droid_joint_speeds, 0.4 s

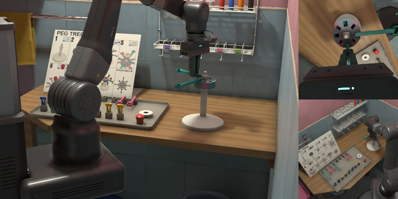R joints -24 35 76 0 70 99, 567 151 188, 0 0 -100, -97 -26 0, 9. Torso joints 421. Base. Camera -300 -1208 609, 43 85 -31, 90 -45 1

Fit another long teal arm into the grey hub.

[0.00, 0.01, 0.01, 0.00, -0.02, 0.01, 1.00, 0.000, 0.000, 0.000, 0.000]
